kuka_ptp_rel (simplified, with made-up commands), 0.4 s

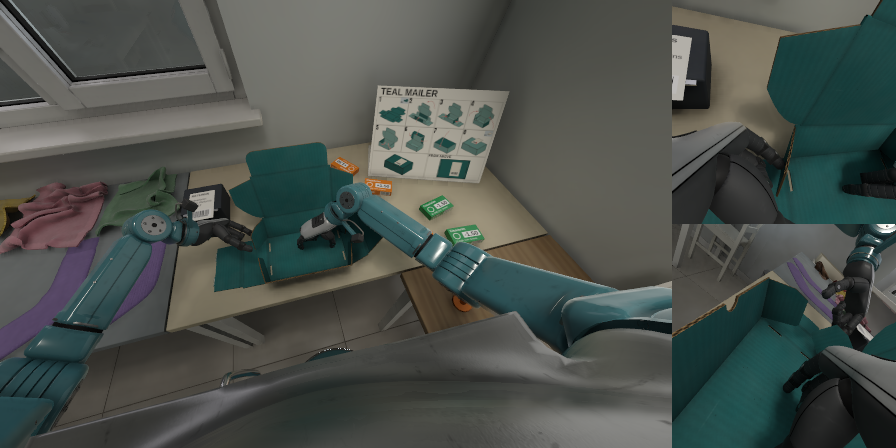R joints 36 12 -42 75 57 -67 -53, 459 -29 16, 1 1 -100, 14 99 1, 53, tips 16 -1 124, 15 92 125, 6 44 73. L joints 30 32 -30 84 72 -67 47, 476 147 81, -35 -78 -52, -82 -1 57, 49, tips 15 -3 124, 15 -91 125, 7 -44 74. Torso joints 352. Base. Head -13 56. Camera 121 -15 617, 55 -12 -82, -22 -98 0

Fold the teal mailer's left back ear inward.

R: PTP_REL {A1 0.04, A2 -0.04, A3 0.00, A4 -0.10, A5 0.01, A6 0.01, A7 -0.04}
R: GRIP(38.3)
R: SET_thumb({thumb_x -0.2, thumb_y -3.8, thumb_z 0.5})
R: SET_index({index_x -0.2, index_y 2.5, index_z 0.6})
R: SET_middle({middle_x 0.0, middle_y 0.1, middle_z -3.7})
L: PTP_REL {A1 -0.96, A2 -4.64, A3 -1.93, A4 0.00, A5 -3.50, A6 3.49, A7 3.34}
L: GRIP(48.4)
